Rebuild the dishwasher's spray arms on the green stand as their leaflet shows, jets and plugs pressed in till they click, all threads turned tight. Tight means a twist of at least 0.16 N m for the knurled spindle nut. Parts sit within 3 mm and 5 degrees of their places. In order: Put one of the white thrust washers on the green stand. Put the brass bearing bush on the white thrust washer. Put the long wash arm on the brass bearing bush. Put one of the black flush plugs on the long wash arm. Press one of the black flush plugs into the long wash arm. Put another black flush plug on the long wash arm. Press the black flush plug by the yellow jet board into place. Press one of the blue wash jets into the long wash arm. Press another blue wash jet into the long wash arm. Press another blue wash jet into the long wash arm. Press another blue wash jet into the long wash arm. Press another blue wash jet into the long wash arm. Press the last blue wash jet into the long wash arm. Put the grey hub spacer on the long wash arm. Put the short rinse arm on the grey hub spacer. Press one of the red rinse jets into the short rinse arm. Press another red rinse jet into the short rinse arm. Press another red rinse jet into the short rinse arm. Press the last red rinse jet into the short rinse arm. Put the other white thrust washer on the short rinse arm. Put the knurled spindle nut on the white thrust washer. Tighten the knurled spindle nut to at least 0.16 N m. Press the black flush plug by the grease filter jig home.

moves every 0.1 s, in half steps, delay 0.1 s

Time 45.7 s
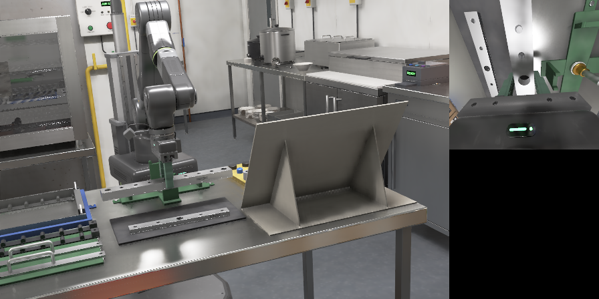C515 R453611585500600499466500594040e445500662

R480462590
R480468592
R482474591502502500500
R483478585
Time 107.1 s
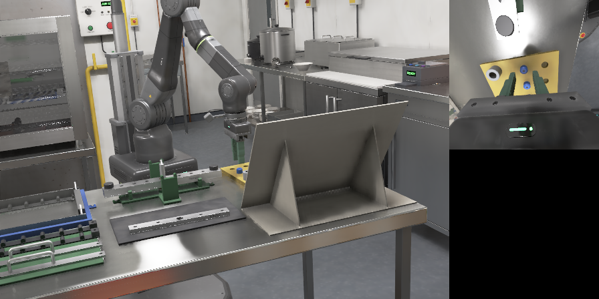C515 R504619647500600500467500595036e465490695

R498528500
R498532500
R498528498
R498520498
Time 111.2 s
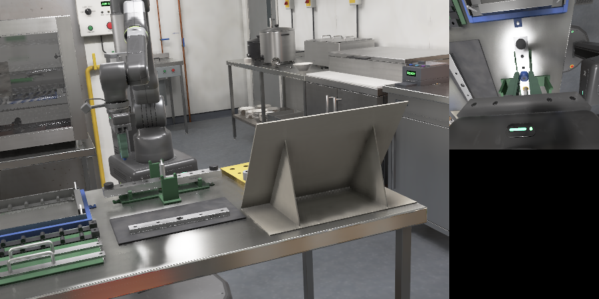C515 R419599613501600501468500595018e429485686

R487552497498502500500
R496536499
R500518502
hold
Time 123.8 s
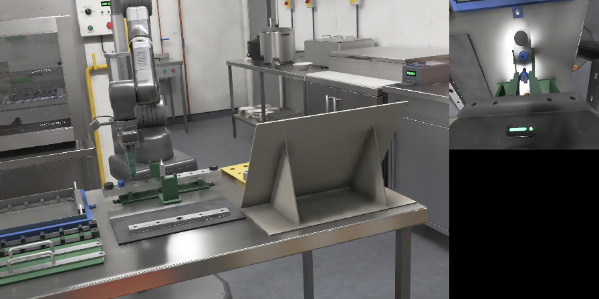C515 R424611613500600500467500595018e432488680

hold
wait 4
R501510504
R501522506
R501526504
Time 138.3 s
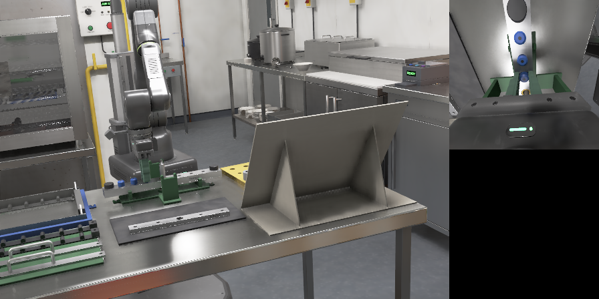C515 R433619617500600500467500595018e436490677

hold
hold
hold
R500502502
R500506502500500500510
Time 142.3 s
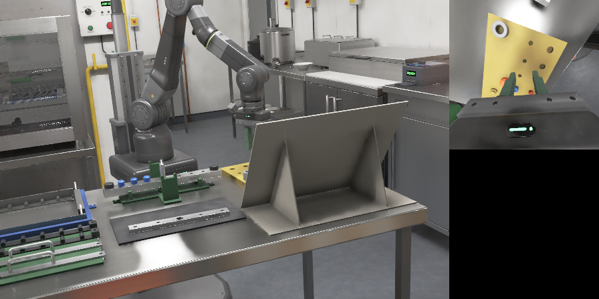C515 R520613655500600500426500567035e468490700

R578516533500486498500
R561516528500490498500
R537516519500494498500
R516516509
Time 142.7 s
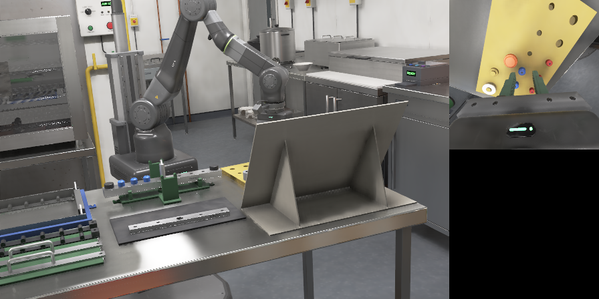C515 R537616662500600500420500560035e479496702

R505510503
hold
hold
hold
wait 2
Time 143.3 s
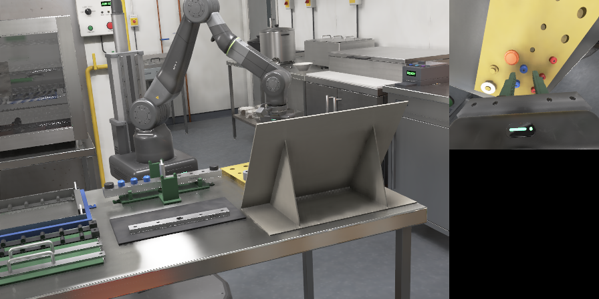C515 R538618662500600500420500560035e482497702

R496498499
R493498497
hold
R496498501
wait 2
R498508500
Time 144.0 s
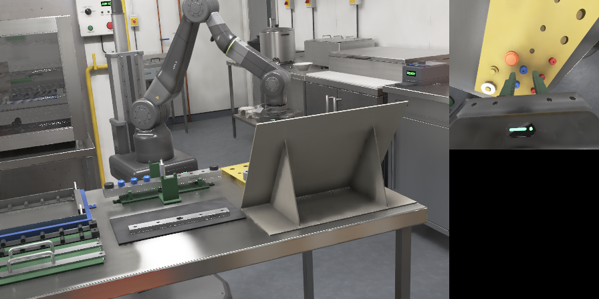C515 R538618662500600500420500560035e482497702

R498518500
R498526500
R500530498
R500528498502500500500
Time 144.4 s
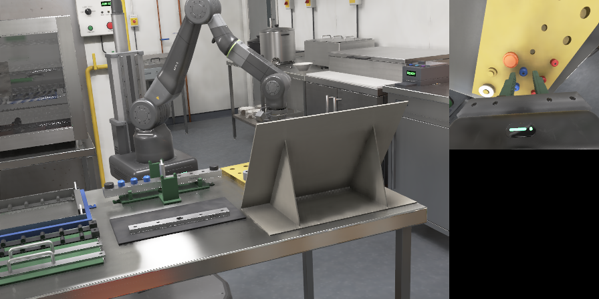C515 R538622662500600500420500560035e484499701

R498520500
R498510500500500500500
hold
hold
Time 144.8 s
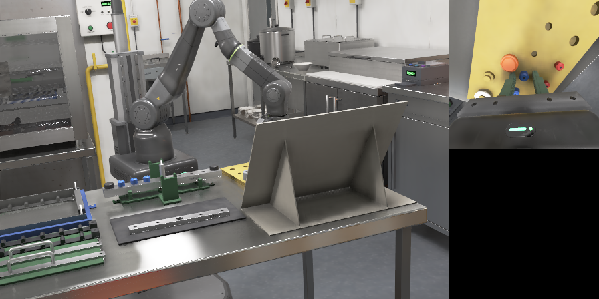C515 R538627662500600501420500560035e487501699

R496498501500500500465
hold
hold
hold
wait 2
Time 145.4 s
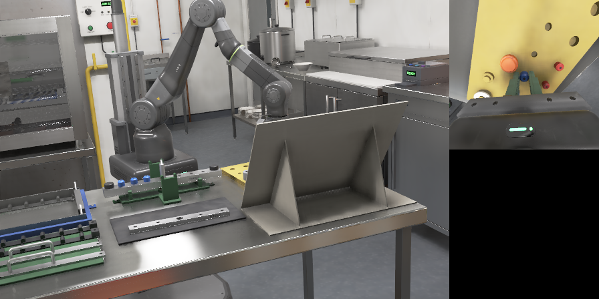C515 R538627662500600501420499560019e487501699

hold
hold
R498482500
R496466499
R485458495
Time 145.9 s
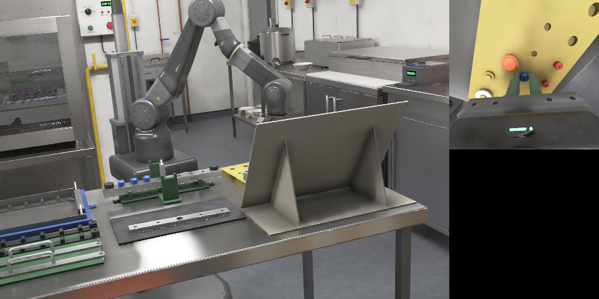C515 R538625662500600501420499560018e486500700

R471458490500502500500
R447460478500506500500
R424464469500510500500
R410472461500520500500
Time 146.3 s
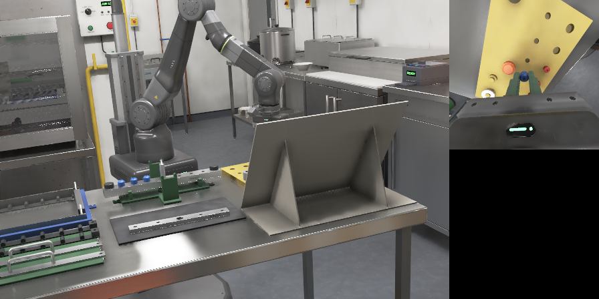C515 R529616658500600501422500562018e478495700

R406480458500526500500
R404486459498526500500
R404488459498524502500
R404490459500522502500
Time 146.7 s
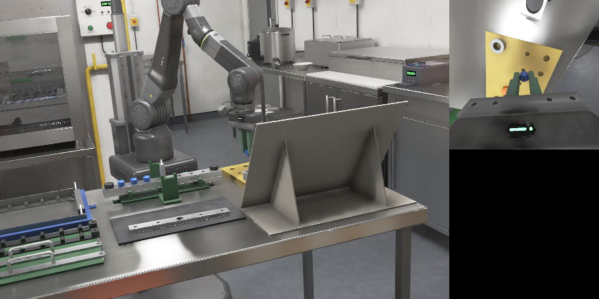C515 R509612649501600500434500575018e465490698

R403490457500520500500
R403490457498520500500
R402490459498520502500
R404490460500522502500
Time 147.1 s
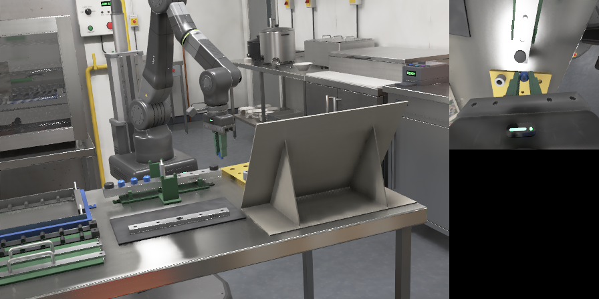C515 R488610639501600500447500585018e455487695

R406492460500524500500
R412494459498526500500
R417496462498524502500
R428498468498514502500
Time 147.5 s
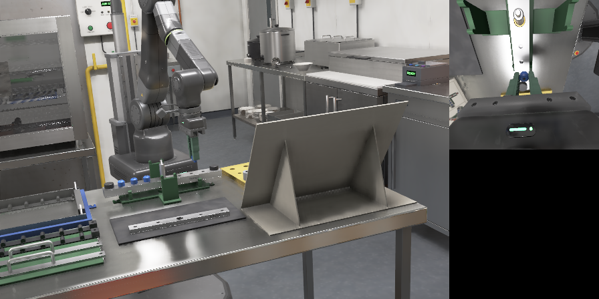C515 R468609630501600500464500593018e447485693

R442502475
R464510485
R487514495
R498508500
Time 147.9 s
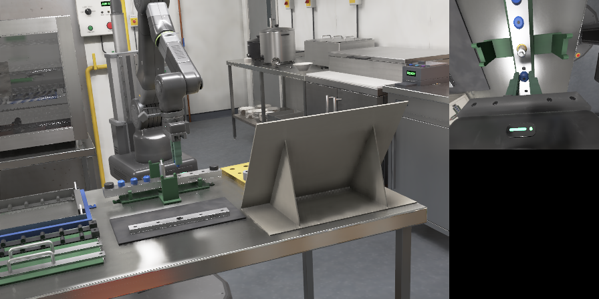C515 R457610625500600500468500595018e443486689

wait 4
R500500502
hold
R500500502
hold
hold
hold
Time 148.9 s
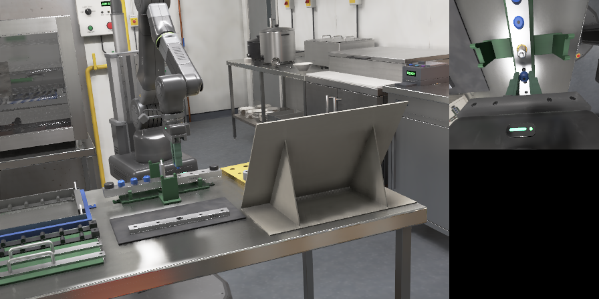C515 R457611625500600500468500595018e443486688

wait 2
R500512500
R500522500
R500526502502500500500
R500524502
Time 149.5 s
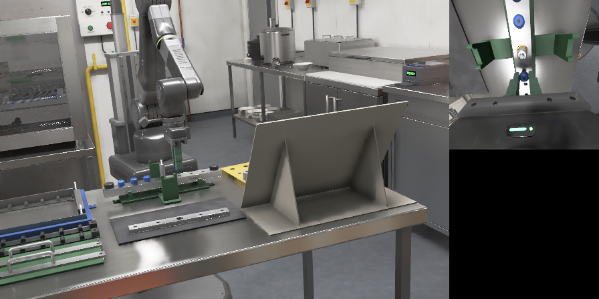C515 R457614625500600500468500595018e444487686

R498522500
R498518502
R500520502
R500524502
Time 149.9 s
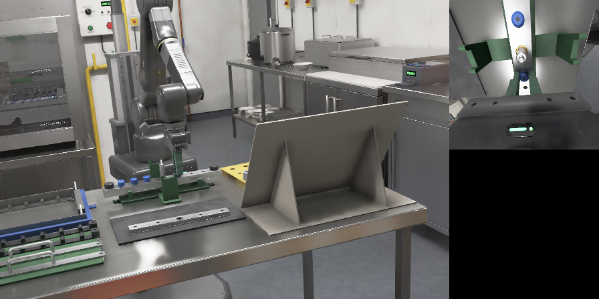C515 R457618625500600500468500595018e446488683

hold
hold
R500510500
R500502500
R500496500
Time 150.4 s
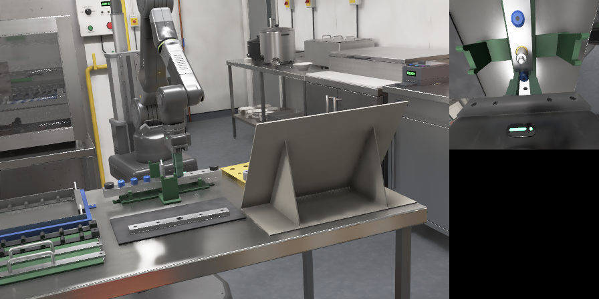C515 R457619625500600500468500595018e446489682

R500490502
R500488502
hold
R500496500
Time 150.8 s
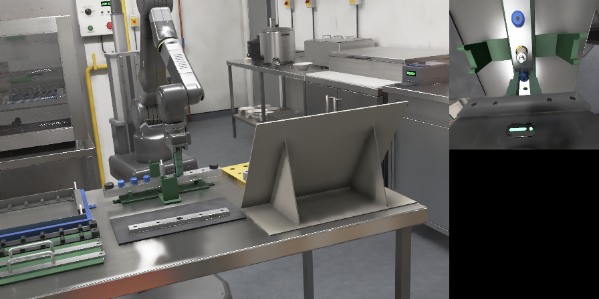C515 R457618625500600501468499595018e446489683

hold
hold
R500502500
R500506500498500500510
hold
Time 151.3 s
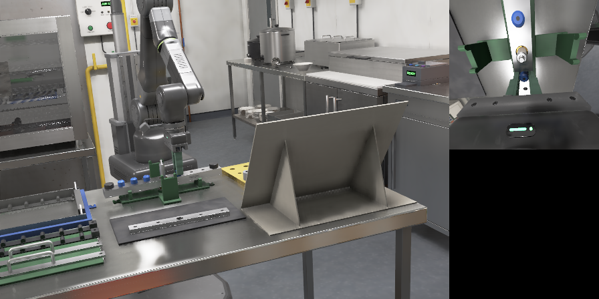C515 R457618625500600501468499595018e446489683

R500500502
hold
R498500502
hold
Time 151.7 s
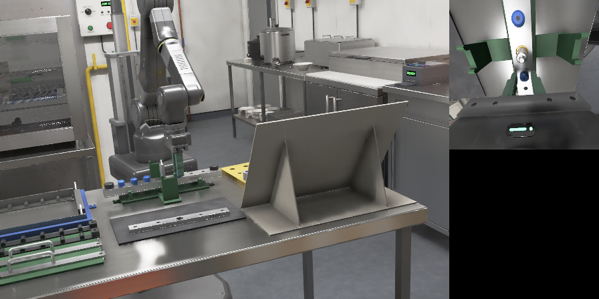C515 R457619625500600500468500595028e446489683

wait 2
R500486502
R503474504
R512472508
R525478513
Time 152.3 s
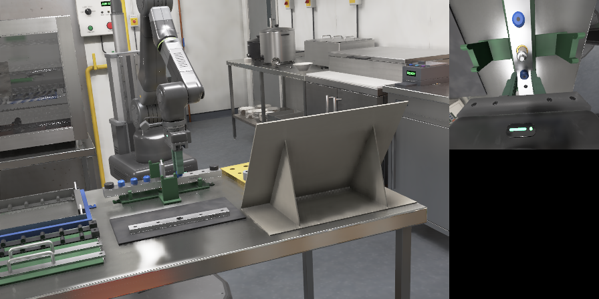C515 R457616625500600500468500595028e445488685

R552484524
R575490536
R586494542
R591498545502500500507
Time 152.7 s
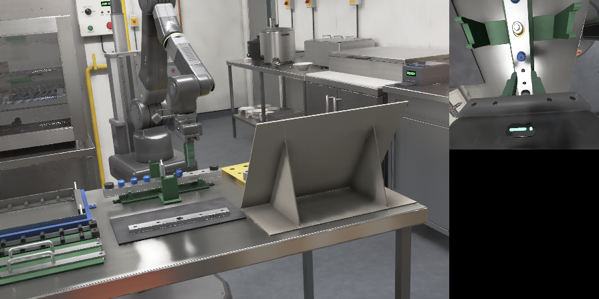C515 R468613630500600500468500595028e448486690

R593500544
R594502542500500498500
R594504542
R593504544
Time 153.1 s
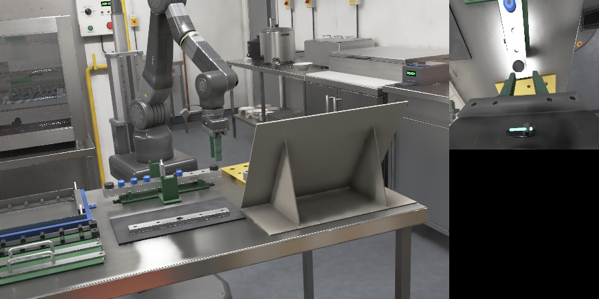C515 R489613639500600500468500595035e456487694

R593504544
R595502544
R592502542
R592504542
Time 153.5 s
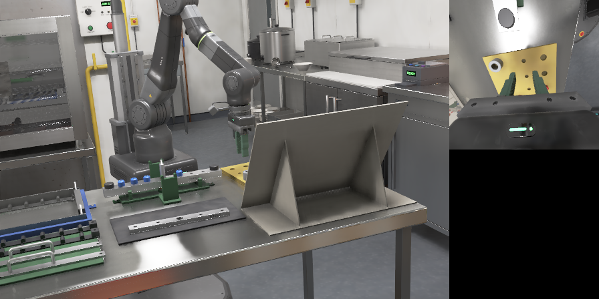C515 R510613649500600500468500595035e465490697

R590504543
R588504543
R586504540
R581506536
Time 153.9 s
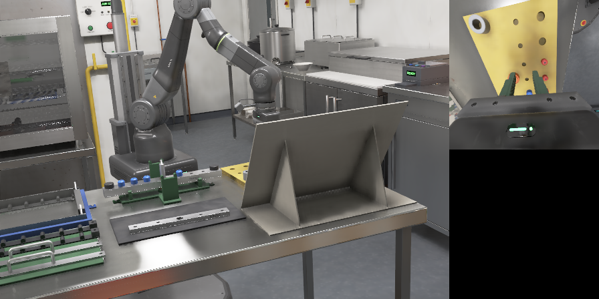C515 R530614658500600500468500595035e476494701

R572508534
R561510528
R539512519
R516512509
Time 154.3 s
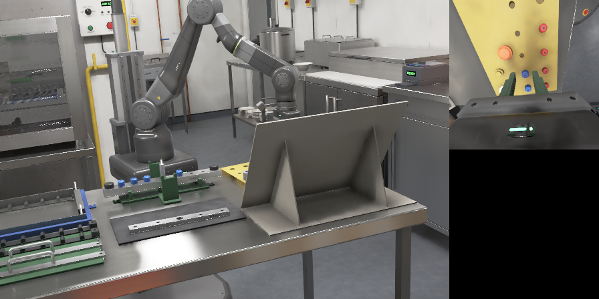C515 R547617666500600500468500595035e486499703

R503506504
hold
hold
R498498500
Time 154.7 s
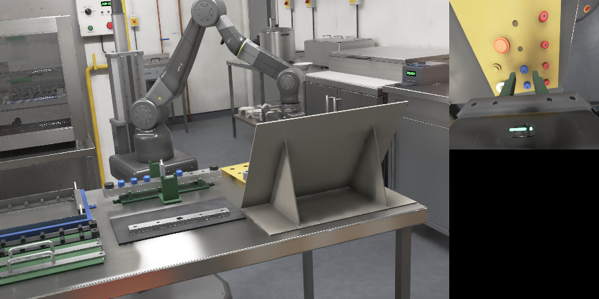C515 R550618667500600500468500595035e488501704

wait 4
R496498501
R496498499
hold
hold
hold
R496506501
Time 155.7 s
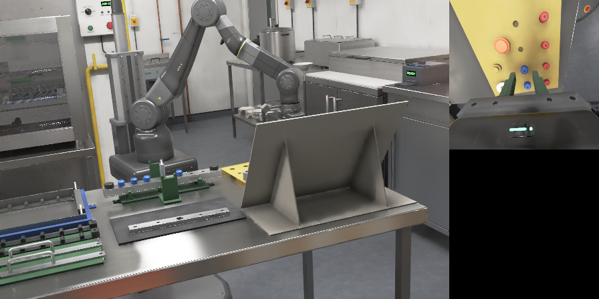C515 R549618667500600500468500595035e488501703

R496516501
R498526500
R498532500
R496528501
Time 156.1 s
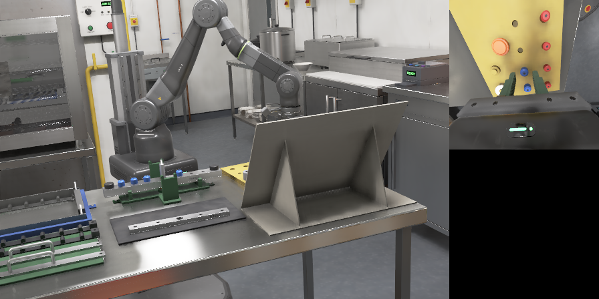C515 R549622667500600500468500595035e490502703

R496520501
R498510500
hold
hold
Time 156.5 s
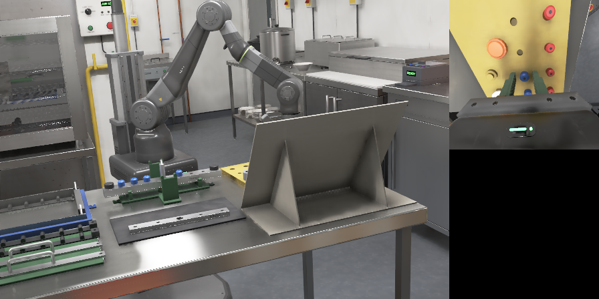C515 R549627667500600500468500595035e492504702

R496498501500500500465
hold
hold
hold
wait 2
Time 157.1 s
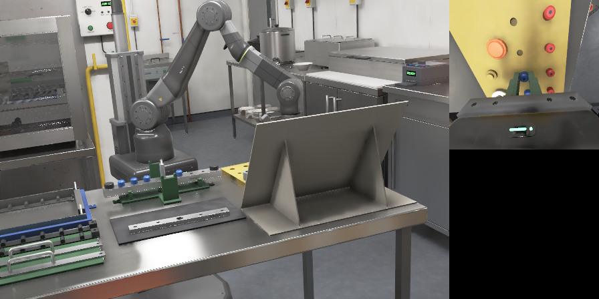C515 R549627667500600500468500595018e492504702

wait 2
R498484500
R496472501
R489468498
R480472492
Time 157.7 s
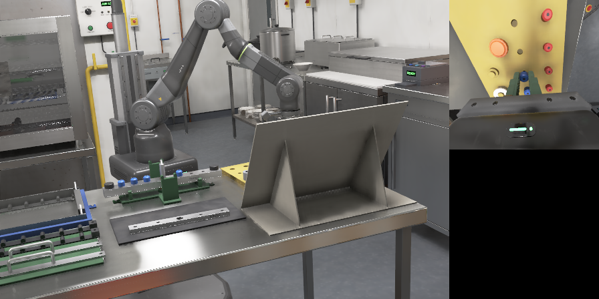C515 R549623667500600500468500595018e491503703

R457474480
R435474471
R419476465
R410480461
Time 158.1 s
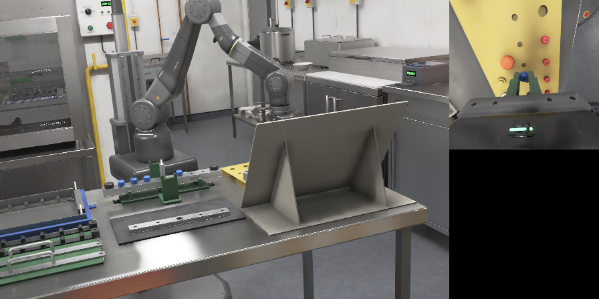C515 R538618661500600500468500595018e483498702

R408484460
R410484459
R410484459
R408486460
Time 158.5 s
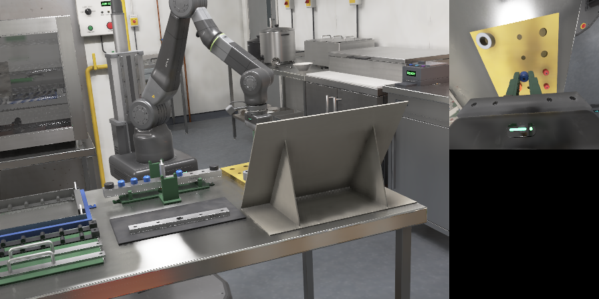C515 R519615652501600501468500595018e471492699

R408488460
R410486459
R410486459
R410488461
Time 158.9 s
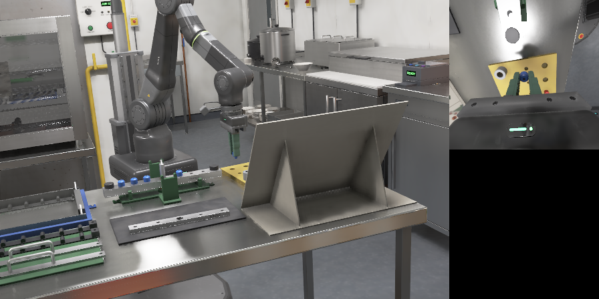C515 R499612643501600501468500595018e461488696

R412488461
R414488460
R417490464
R422494467
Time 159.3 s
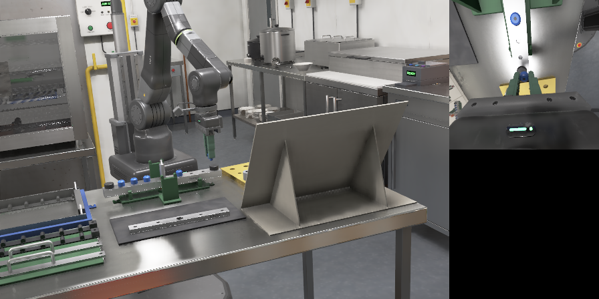C515 R480609634501600501468500595018e451486694

R435498471
R450502477
R471508488
R489512496
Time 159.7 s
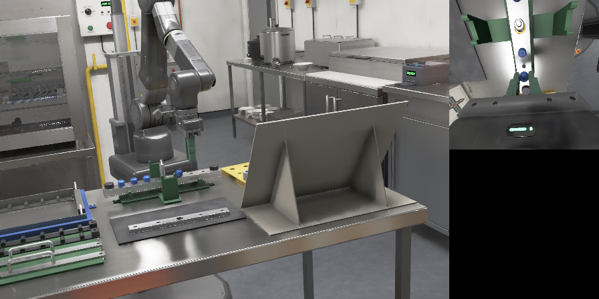C515 R467609628500600500468500595018e446486691

R498508500
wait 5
R500500502
hold
hold
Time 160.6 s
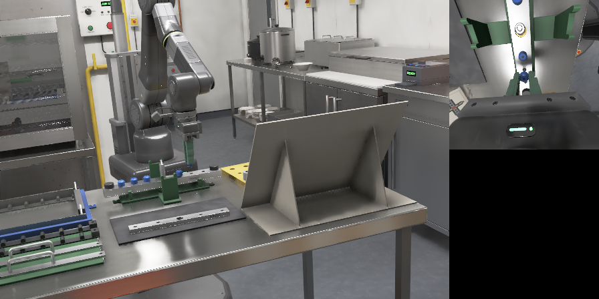C515 R466611628500600500468500595018e447486690

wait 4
R498510502
R498522502
R500526500
R498524502
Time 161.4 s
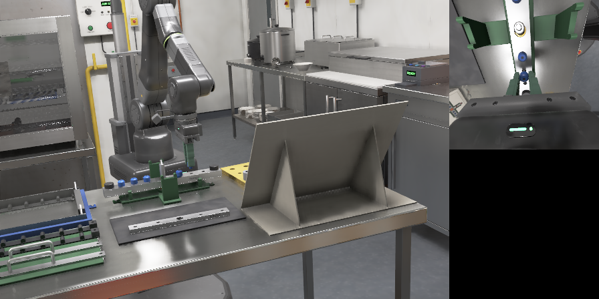C515 R466614628500600500468500595018e448487688

R498520502
R498518502
R500520502
R500522502
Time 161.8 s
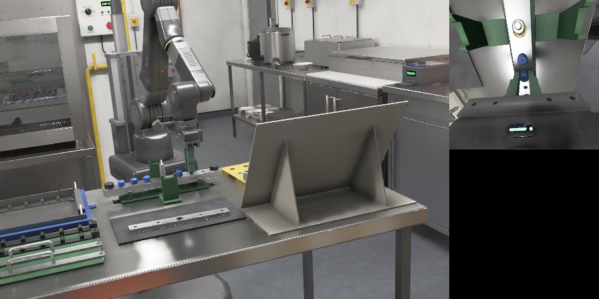C515 R466618628500600500468500595018e449488685

R500518502500500500500
hold
R500508500
R500500500
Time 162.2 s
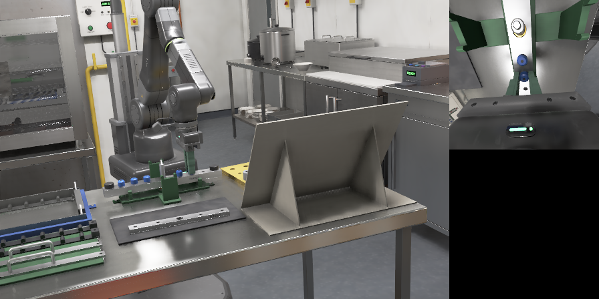C515 R466619628500600500468500595018e450489684

R500494500
R500488502
R500488502
hold
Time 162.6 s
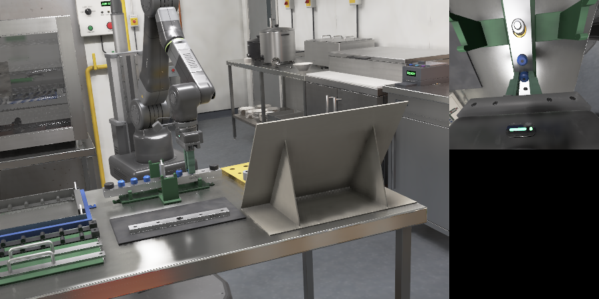C515 R466618628500600500468500595018e449489685

R500496500
hold
hold
R500502502
R500506502500500500510
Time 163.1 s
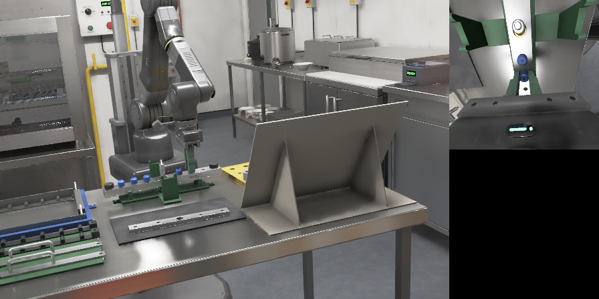C515 R466618628500600500468500595018e449488685

hold
hold
hold
hold
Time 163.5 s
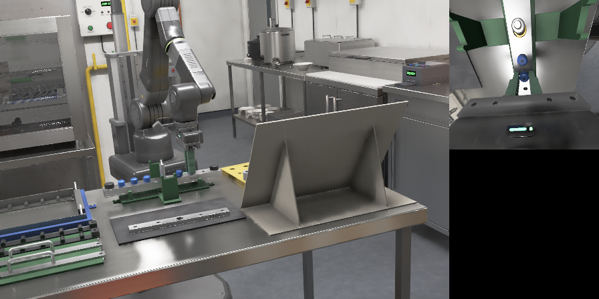C515 R466619628500600500468500595028e450489685

R498500500
hold
hold
hold
R498486502
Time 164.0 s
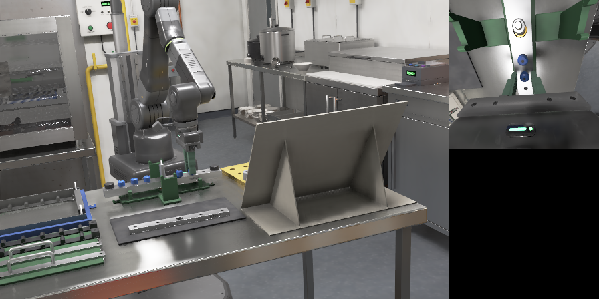C515 R466619628500600500468500595028e450489685

R501474504
R514472509
R530478516
R555484528
